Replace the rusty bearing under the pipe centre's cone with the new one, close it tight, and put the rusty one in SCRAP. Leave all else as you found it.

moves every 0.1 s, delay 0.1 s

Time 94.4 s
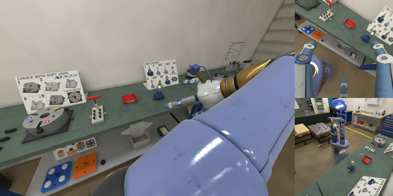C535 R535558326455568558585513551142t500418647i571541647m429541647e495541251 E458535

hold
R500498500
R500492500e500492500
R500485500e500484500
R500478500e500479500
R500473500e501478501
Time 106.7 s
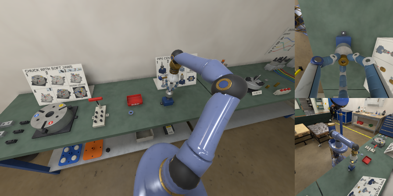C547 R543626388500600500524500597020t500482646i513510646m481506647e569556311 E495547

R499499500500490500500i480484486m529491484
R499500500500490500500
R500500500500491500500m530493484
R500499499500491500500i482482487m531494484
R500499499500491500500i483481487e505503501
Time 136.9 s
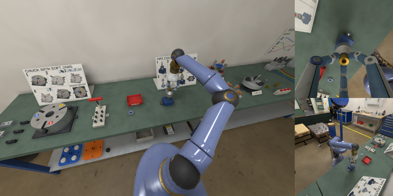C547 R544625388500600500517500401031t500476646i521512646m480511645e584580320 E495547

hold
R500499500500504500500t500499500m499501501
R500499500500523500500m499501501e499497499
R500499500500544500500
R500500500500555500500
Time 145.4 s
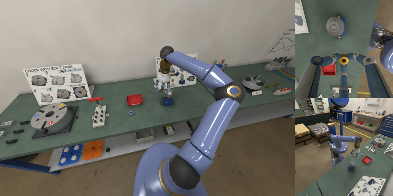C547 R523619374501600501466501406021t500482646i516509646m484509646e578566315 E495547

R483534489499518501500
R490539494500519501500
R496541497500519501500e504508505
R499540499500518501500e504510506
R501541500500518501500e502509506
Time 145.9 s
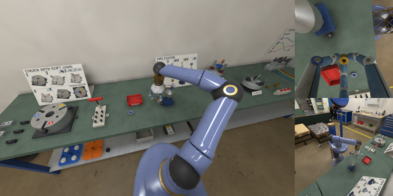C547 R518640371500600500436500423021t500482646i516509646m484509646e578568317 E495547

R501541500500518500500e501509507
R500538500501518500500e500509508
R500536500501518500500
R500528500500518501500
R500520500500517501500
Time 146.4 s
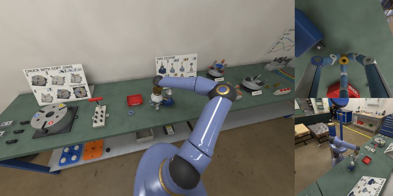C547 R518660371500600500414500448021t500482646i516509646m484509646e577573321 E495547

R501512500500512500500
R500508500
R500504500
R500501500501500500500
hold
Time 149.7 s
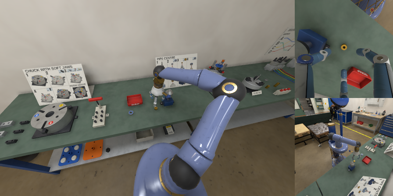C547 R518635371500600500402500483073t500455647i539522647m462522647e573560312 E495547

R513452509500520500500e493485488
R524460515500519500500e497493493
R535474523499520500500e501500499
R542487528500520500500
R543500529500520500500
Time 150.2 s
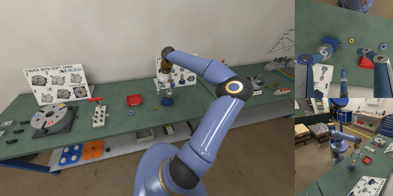C547 R532617380500600500402500518073t500455647i539522647m462522647e572557309 E495547

R540509526500520500500
R527521517500520499500
R513531508501520499500
R504535503501519499500e506507503
R501533501501518500500
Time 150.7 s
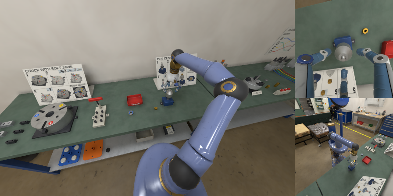C547 R544631388500600500416500555073t500455647i539522647m462522647e574562313 E495547

R500525500500515500500
R500515499500512500500
R500507500
hold
R500500500
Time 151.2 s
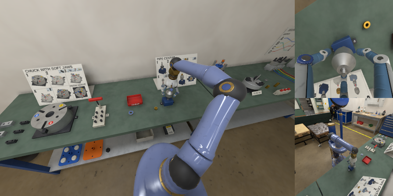C547 R544637388500600500425500566073t500455647i539522647m462522647e575563314 E495547

hold
Rt500503500i498499500m502499500
Rt500505500i496497500m504497500
Rt500506500
Rt500506500i496497500m504497500
Rt500506500i495498500m504498500
Rt500506500i495498500m504498500
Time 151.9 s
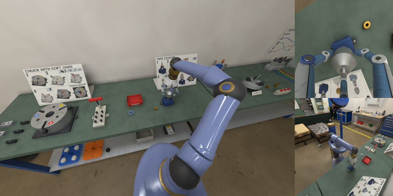C547 R544637388500600500425500566060t500463647i534519647m466519647e575563314 E495547

Rt500506500i495498500m504498500
Rt500501499i495497500m504498500
Rt500502499i499499500m501500500
Rt500509497i492495497m508495497
Rt500516495i484491494m516491494
Rt500520493i479488491m521488491
R500498500500501500500t500519494m520488492
R500492500500502500500
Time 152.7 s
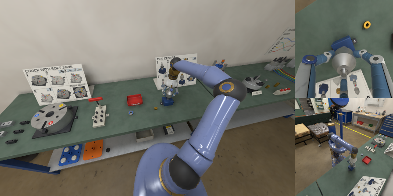C547 R544637388500600500425500566052t500467646i529518646m470517646e575563314 E495547

R500484500500504500500
R499476500500506500500i480487491
R499472500500507500500
R500470500501507500500
R500468499500508500500e495494496
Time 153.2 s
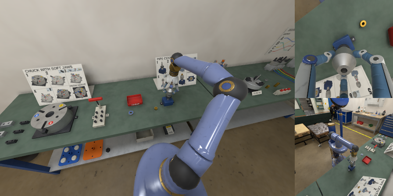C547 R544628388500600500432500573052t500467646i529518646m470517646e572558311 E495547

R503468499500508500500e495495497
R509471501500508500500
R526480502500508500500
R543491503500508500500
R553499503500508500500
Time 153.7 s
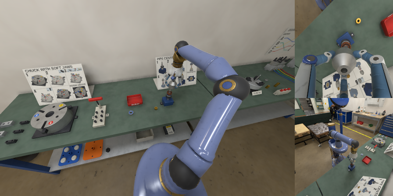C547 R551614389500600500443500582052t500467646i529518646m470517646e572557309 E495547

R552503503500508500500
R547514502500508499500e518512499
R539526502500508499500
R526537502500508500500
R514543501500508500500
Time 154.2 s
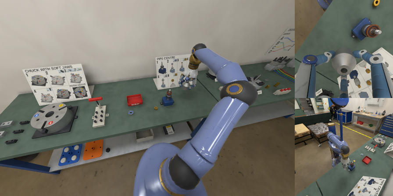C547 R575623390500600500456500590052t500467646i529518646m470517646e581563309 E495547

R505546500500508499500
R501547499501508499500
R500547499501508500500e510513504
R500545499500508500500e510516506
R500538500500508500500
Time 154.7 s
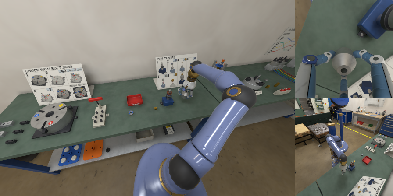C547 R578649390500600500470500595052t500467646i529518646m470517646e586570311 E495547

R499528500501507500500
R500517499501505500500
R500510499
R499503500
R499500500
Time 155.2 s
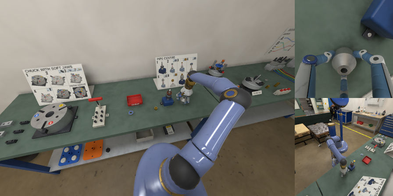C547 R578661390500600500478500598051t500467646i529518646m470517646e586573313 E495547

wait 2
R500500500t500509498i490493497m510493497
Rt500499500i499500500m501500500
Ri501500500m499500500
Rt500499500i501501500m499501500
Rt500499500i502501500m499501500
Rt500498500i502501500m498501500
Rt500492500i505503500m494503500
Rt500493500i505502500m495503500
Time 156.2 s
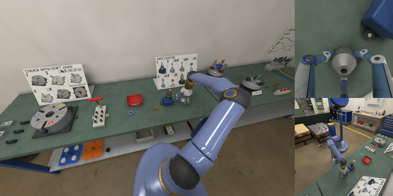C547 R578661390500600500478500598061t500462647i533520647m466519646e587573313 E495547

Rt500496500m497502500
Rt500499500
R500496500
R500490500
R500478500
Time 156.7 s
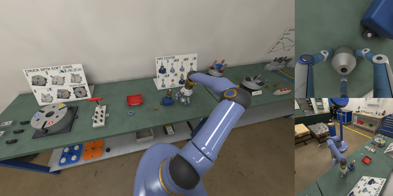C547 R578660390500600500478500598068t500458647i536521646m464521646e586572313 E495547

R500465499500501500500
R500455499
R500450500500502500500e492486493
R498449500499503500500e492488495
R496449499499503500500
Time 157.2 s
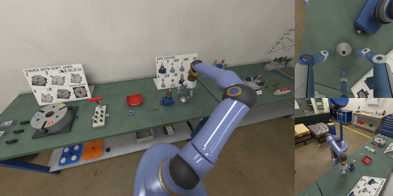C547 R577636390500600500481500598068t500458647i536521646m464521646e582564309 E495547

R487453499
R475459499500502500500
R463469498500503500500
R455482497
R450493497499502500500e484493503
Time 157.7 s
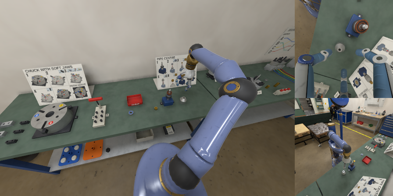C547 R563618389500600501485499599068t500458647i536521646m464521646e573556308 E495547

R448499497499502501500
R457508497500502501500
R471521498500502500500
R485530499500503501500
R495532500500503501500
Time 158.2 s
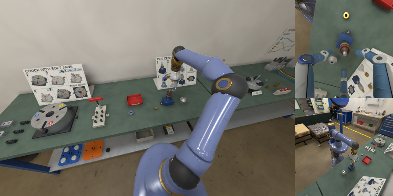C547 R544625388500600500490500599068t500458647i536521646m464521646e568555311 E495547

R500527499
R500519500500501500500
R500510500
hold
hold
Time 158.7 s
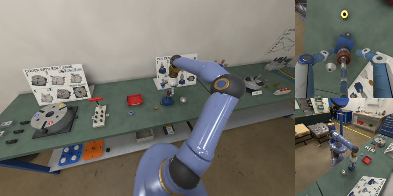C547 R544634388500600500492500600068t500458647i536521646m464521646e568557312 E495547

hold
R500500500t500503500i498499500m502499500
Rt500505500i496498500m504497500
Rt500505500
Rt500505500i496497500m504497500
Rt500506500i496497500m504498500
Rt500506500i496497500m504498500
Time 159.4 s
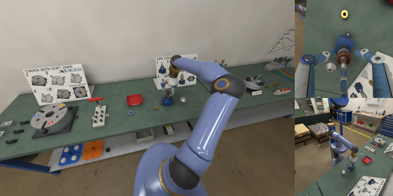C547 R544634388500600500492500600058t500464647i532519647m468518646e569557312 E495547

Rt500506500i496498500m504498500
Rt500506500i496498500m504498500
Rt500506500i496498500m504498500
Rt500506500i496498500m504498500
Rt500506500i496498500m504498500
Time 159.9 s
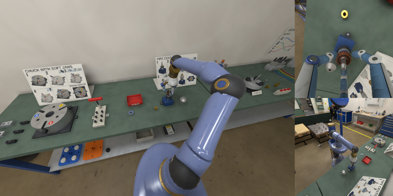C547 R544634388500600500492500600043t500473647i527515646m473515646e569557312 E495547

Rt500500499i496498500m504498500
Ri496498500m504498500
Ri496498500m499500500
Rt500505499i497498499m503498499
Rt500511496i490494495m511494495
Rt500514495i486492493m515491493
hold
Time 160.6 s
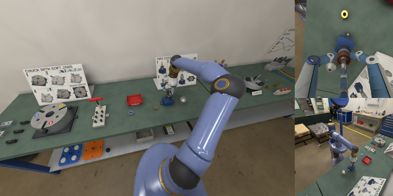C547 R544634388500600500492500600035t500475646i522513646m477513646e569557312 E495547

R500498500t500512496e503502499
R500492500
R500485500500499500500
R500477500501498500500
R500473500500497500500t500513495i487491494m514491494
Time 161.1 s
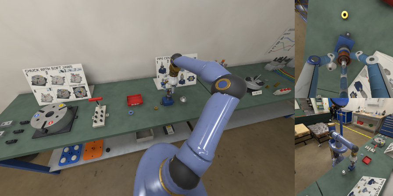C547 R544629388500600500491500600034t500475646i521513646m477513646e568556311 E495547

R497470500501497500500
R490471500503498501500t500514494i485490492m517490492
R473478501508498502500t500516493i482489491m518489491e493488489
R457487502514498503500i481489490m519489491e491484485
R448493503517499503500e487482482
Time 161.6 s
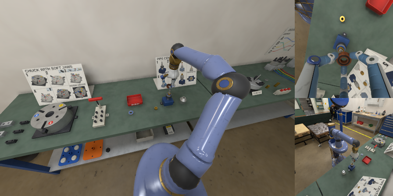C547 R536616389498600509487491599034t500476646i521512646m478513646e564550306 E495547

R445494502517499504500e483483483
R445498503514498503500e482489491
R445503504510498502500e480495502
R446511505503498501500e479505519
R447518505496498499500e476516534
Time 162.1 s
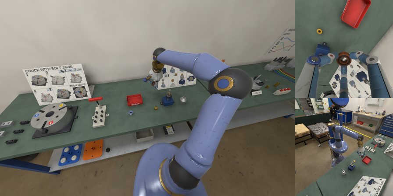C547 R507616391494595531485468594034t500476646i521513646m478513646e554546306 E495547

R450524506490498498500
R451527506486498497500
R454529505486498497500
R457532504487498497500
R464537503489498498500
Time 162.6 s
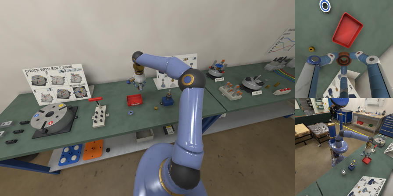C547 R479631394498600508480492598034t500476646i521513646m478513646e535564328 E495547

R473539503492498498500
R485532502
R494521501499499500500e498512507
R500510500e503506504
hold
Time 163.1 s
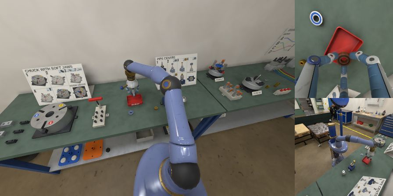C547 R472646394500600500478501597034t500476646i521513646m478513646e527575335 E495547

hold
hold
R500499500
R500500500
R500506499
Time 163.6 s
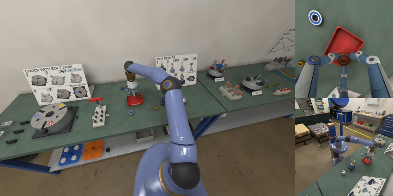C547 R472646394500600500478500597034t500476646i521513646m478513646e527575335 E495547

R500513499
R500521499500501500500
R499526499i482488490m519488490
R499527500
R500524500
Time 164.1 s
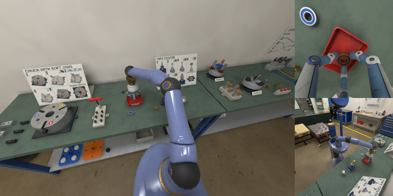C547 R471657394500600500478500598034t500476646i521512646m478513646e527578337 E495547

R500517500
R501511500
R500505500
hold
R500500499
